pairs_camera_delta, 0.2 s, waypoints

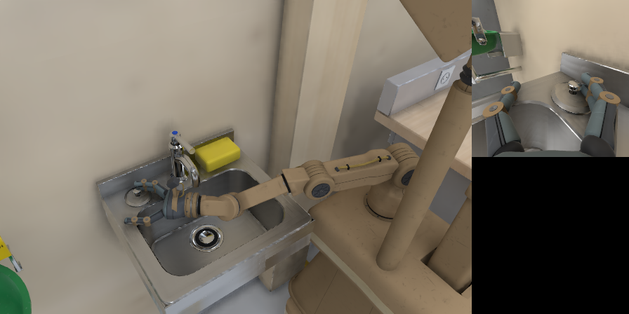R -241 109 939, -100 -3 6, 6 -73 68, 88, tips 0 -52 122, 10 50 123, -10 51 123. Camera 852, 2 -75 -66

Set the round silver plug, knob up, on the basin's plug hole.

position x=+2 y=+4 z=-4 rotation rx=+0.2 ry=+0.3 rz=-0.4 grip=+1 thumb thumb_x=+0 thumb_y=+0 thumb_z=+0 index index_x=+0 index_y=+0 index_z=+0
